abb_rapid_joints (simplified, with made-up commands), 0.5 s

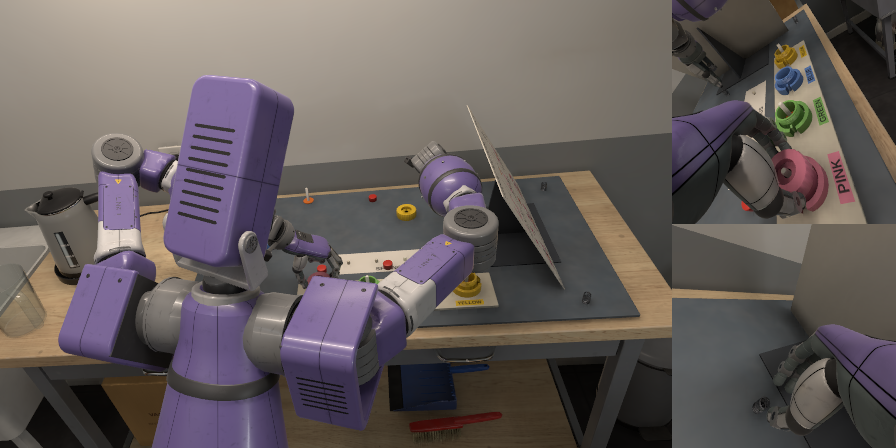R joints 117 34 -90 62 54 -76 73, 703 -288 69, 1 0 -100, 77 -64 1, 24, tips 15 27 124, 24 66 125, 6 66 125, -10 40 66. L joints 149 33 -124 132 68 -34 53, 386 -10 73, 0 2 -100, -51 86 1, 46, tips 16 -17 124, 24 -77 125, 6 -78 125, -10 -43 56. Torso joints 409. Base. Camera -382 -394 855, 74 31 -59, 30 -95 -12
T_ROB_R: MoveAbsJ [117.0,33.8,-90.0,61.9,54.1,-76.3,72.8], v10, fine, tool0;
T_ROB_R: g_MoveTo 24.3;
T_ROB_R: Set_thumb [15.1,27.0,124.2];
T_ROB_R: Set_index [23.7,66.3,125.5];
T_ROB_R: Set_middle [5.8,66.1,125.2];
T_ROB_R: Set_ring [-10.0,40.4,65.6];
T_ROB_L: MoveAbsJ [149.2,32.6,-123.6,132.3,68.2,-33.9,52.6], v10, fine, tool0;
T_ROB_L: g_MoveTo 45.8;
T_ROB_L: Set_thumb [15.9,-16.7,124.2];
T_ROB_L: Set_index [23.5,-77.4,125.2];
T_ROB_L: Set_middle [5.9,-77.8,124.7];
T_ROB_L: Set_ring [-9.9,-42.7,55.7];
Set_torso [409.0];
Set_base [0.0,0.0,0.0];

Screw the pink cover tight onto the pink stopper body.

T_ROB_R: MoveAbsJ [116.9,33.7,-90.0,61.7,54.1,-76.1,72.7], v10, fine, tool0;
T_ROB_R: g_MoveTo 24.1;
T_ROB_R: Set_thumb [15.3,26.9,124.2];
T_ROB_R: Set_index [23.7,66.2,124.8];
T_ROB_R: Set_middle [5.8,65.9,125.1];
T_ROB_R: Set_ring [-10.0,40.1,65.5];
T_ROB_L: MoveAbsJ [136.3,36.7,-112.2,119.9,110.1,-38.2,-20.6], v150, fine, tool0;
T_ROB_L: g_MoveTo 31.2;
T_ROB_L: Set_thumb [16.0,-38.6,119.3];
T_ROB_L: Set_index [22.0,-67.8,124.4];
T_ROB_L: Set_middle [5.7,-67.5,122.3];
T_ROB_L: Set_ring [-9.9,-42.7,55.6];
Set_base [-0.1,0.0,0.0];
